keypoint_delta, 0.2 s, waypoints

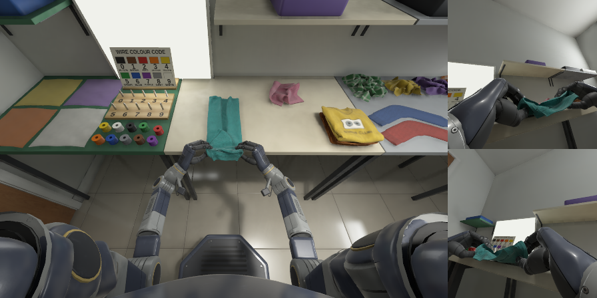R 61 573 397, -82 27 51, 0 -88 47, 1, tips 16 39 124, 20 56 125, 4 54 126, -13 51 122, -28 52 109. L -63 572 400, 82 27 50, 0 88 -47, 1, tips 16 -39 123, 21 -55 125, 4 -55 125, -12 -51 122, -27 -53 109. Base. Head 0 55. Camera 1355, 0 82 57, 100 0 0

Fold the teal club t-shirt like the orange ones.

R500500500500496502500504498t502520492i500488496m501493497r500499499l500499500 L500500500500496502500504498t502481492i499512495m501506498r500501500l500501500 B500500500
